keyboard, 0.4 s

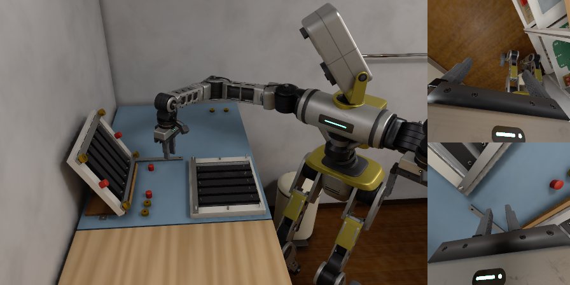R -164 731 1084, 0 100 0, -44 0 -90, 28. L 501 596 664, 0 100 0, -71 0 71, 110. Base. Camera 818, 0 53 85, 100 0 0

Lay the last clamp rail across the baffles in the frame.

R> a40 f3 w66 q24
